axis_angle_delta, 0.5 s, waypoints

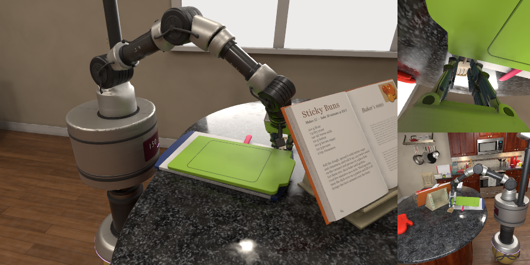R 656 -41 43, 18 51 -84, -97 24 -6, 28. Camera 576 -896 503, -22 86 -45, 97 24 -1

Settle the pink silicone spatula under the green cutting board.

position: -4.8 2.9 3.0; rotation: -0.97 -0.25 0.00 0.1; gripper: 4.1
